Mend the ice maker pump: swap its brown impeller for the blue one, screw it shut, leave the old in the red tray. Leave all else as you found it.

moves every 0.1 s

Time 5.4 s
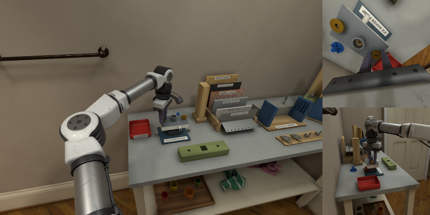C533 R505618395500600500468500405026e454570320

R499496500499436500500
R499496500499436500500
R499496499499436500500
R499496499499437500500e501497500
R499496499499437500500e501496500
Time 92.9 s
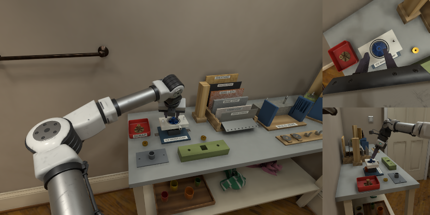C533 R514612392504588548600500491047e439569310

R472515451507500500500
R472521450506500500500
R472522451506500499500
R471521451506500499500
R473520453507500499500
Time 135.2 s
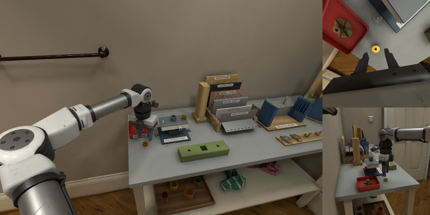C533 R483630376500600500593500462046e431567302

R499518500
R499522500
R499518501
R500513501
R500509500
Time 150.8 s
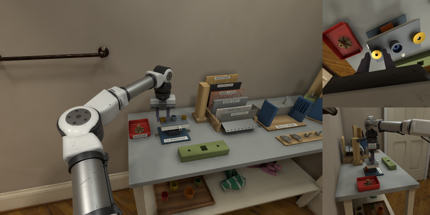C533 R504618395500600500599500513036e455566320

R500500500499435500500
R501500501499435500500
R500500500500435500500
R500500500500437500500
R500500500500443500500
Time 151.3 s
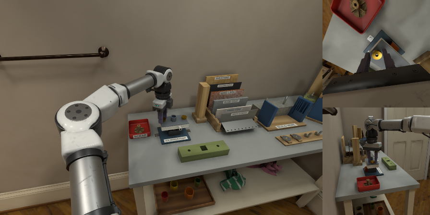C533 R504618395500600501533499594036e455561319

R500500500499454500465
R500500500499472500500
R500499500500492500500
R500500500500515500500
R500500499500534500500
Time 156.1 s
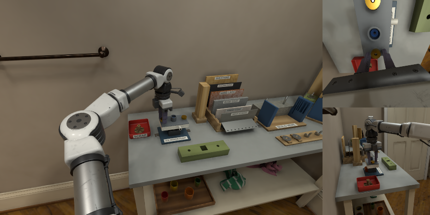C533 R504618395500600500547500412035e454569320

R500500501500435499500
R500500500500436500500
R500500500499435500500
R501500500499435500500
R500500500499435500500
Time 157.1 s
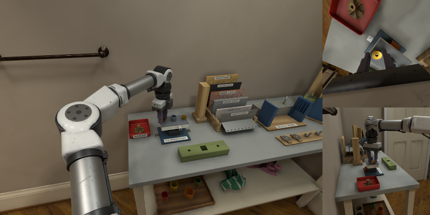C533 R504618395500600500540500592035e456561319

R500500500499452500465
R500500500500471500500
R500500500500491500500
R500500500500516500500
R500500500500536500500
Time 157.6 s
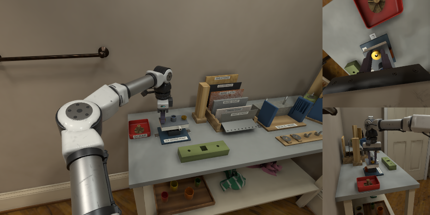C533 R504618395500600500504500600026e456561319

R500500499500552500500
R500500499500560500500
R500500499501564500500
R500500498501566500500
R500500498501566500500
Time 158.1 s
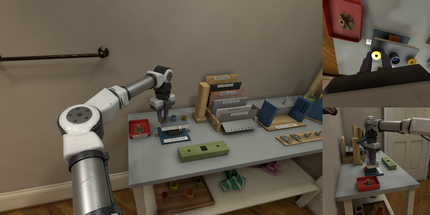C533 R504618395500600500586500551026e455565319

R499500498500566500500
R499500498500566500500
R499500498500566500500
R498500497500566500500
R498500498500565500500
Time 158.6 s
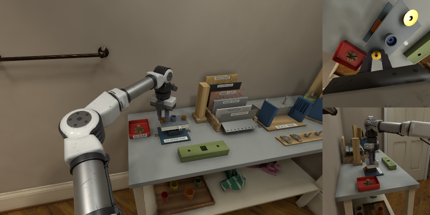C533 R505618395500600501583500445026e455568320

R498500498500565500500
R497500498500566501500
R497500498500566501500
R497500498500565501500
R497500499501565501500
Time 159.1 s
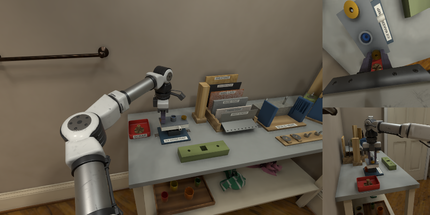C533 R505618395501600500487500401026e454571321

R497500499501566501500
R497500499501566501500
R497500499501566501500
R497500500501565500500
R497500500501564500500
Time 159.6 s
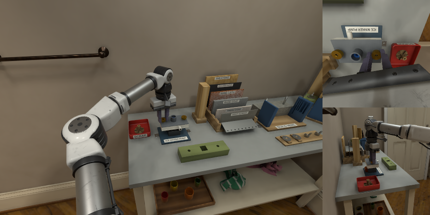C533 R505618395500600500405500469026e454573321

R497500500501558500500
R498500500501549500500
R498500500501530500500
hold
hold
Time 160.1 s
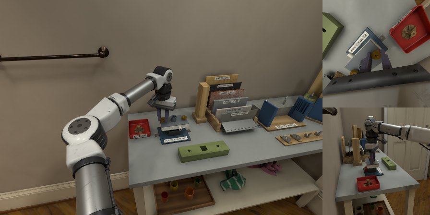C533 R505618395500600500406500535026e454574321

hold
R498500500500501500510
R498500500500499500500
R498500500500484500500
R498500500499467500500
R499500500499450500500
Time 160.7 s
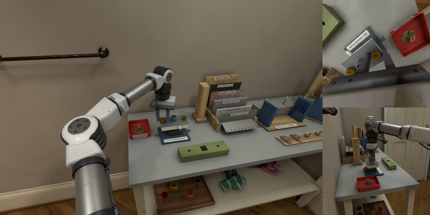C533 R504618395500600500401500515036e454573321

R500500500499441500500
R501500500500436500500
R500499500500435500500e500499500
R500499500500435500500
R500500500499435500500
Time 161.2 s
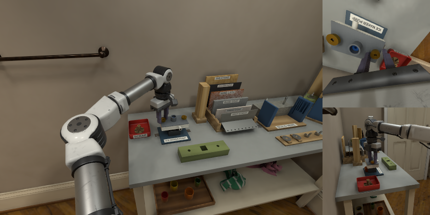C533 R504618395500600500439500420036e454572321

R500500500499435500500
R500500500499435500500
R500500500500435500500
R500500500500435500500
R500500500500435500500
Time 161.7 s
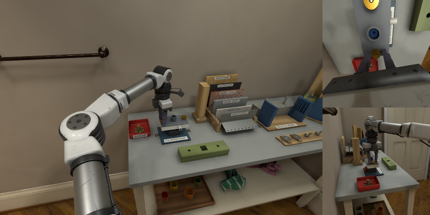C533 R504618395500600500545500411036e454569320

R500500501499435500500
R500500500499435500500
R500500500500435500500
R500500500500435500500
R501500500500435500500
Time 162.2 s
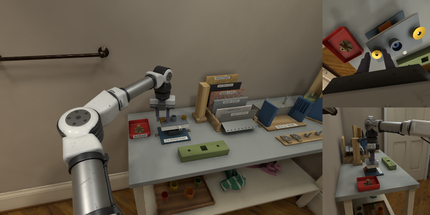C533 R504618395500600500600500502036e455566320

R500501500499435500500
R500500500499436500500
R500499500499435500500
R501500500500437500500e501495499
R500500500500443500500
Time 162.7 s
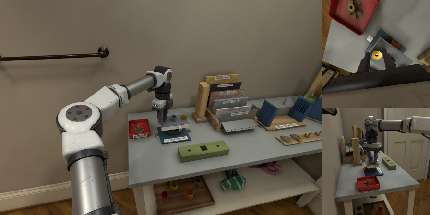C533 R504618395500600500543500590036e455562319

R500500500500454500465
R499500500499472500500
R500500500499492500500
R500500500500515500500
R500500499501534500500
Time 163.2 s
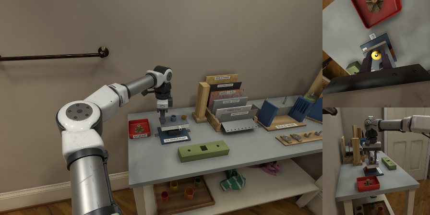C533 R504618395500600500508500600026e456561319

R500500499500550500500
R500500499500560500500
R500500499501565500500
R500500499501566500500
R499500498501566500500
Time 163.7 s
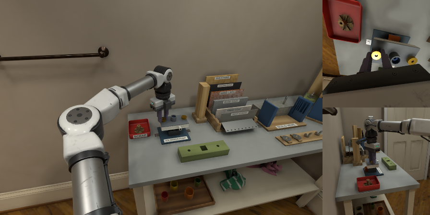C533 R504618395500600500587500549026e455565320

R499500498500566500500
R499500498500566500500
R499500498500566500500
R498500498500566500500
R498500498500566500500
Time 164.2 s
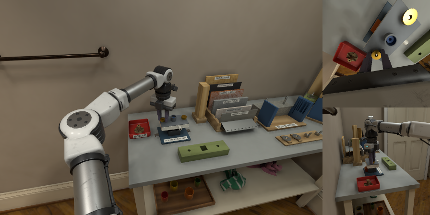C533 R505618395500600500582500443026e455568320

R498500498500566500500
R497500498500566501500
R497500498501566501500
R497500498501565501500
R497500499501565501500
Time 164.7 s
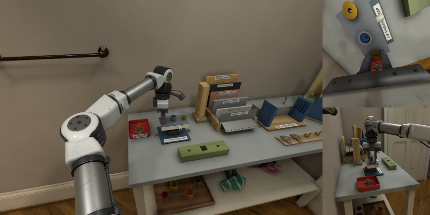C533 R505618395501600500485500401026e454571321

R497500499501566501500
R497500499501566501500
R497500499501566500500
R497500500501566500500
R497500500501564500500
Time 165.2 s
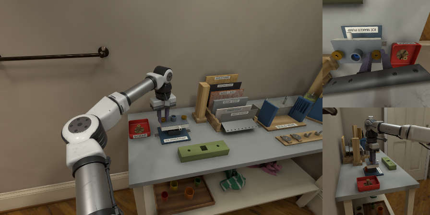C533 R505618395500600500404500471026e454573321

R498500500501557500500
R498500500501547500500
R498500500500529500500
R498500500500513501500
hold
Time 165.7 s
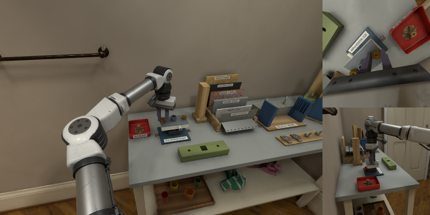C533 R505618395500600500406500533026e454574321

hold
R498500500500501500513
hold
hold
hold
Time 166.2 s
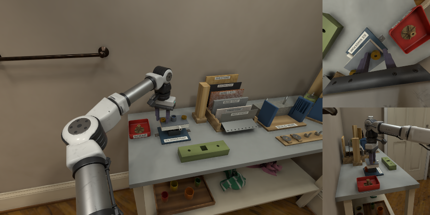C533 R504618395500600500406500534039e454574321

R500498500
R501488499501500500500
R500476498503497500532
R499467489511488498500
R498466480520479497500
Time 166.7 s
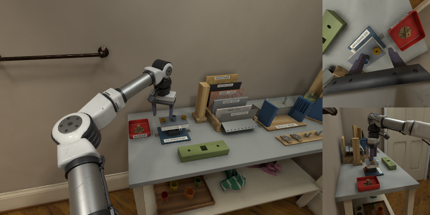C533 R504609392501600510403498525071e451570319

R497467471524474494500e452488463
R498469468525474492500
R498471467524475489500
R498471468524476487500
R498474471521480487500
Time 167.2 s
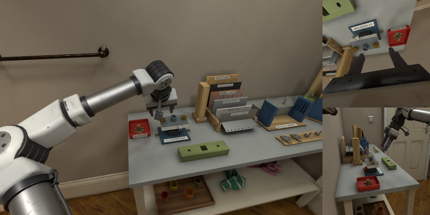C533 R503593377503586552402514483071e430564300

R499480477516484489500
R500489487509491493500
R500496495
hold
hold
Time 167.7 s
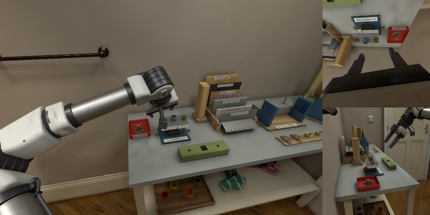C533 R503589372504579562406524475071e424564292

hold
R500500500500500500500
hold
hold
hold
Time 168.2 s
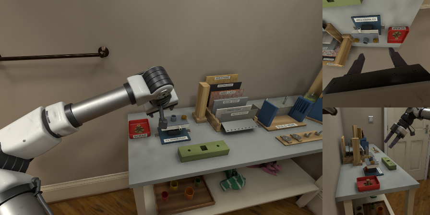C533 R503589372504579561406524475071e424564293

done
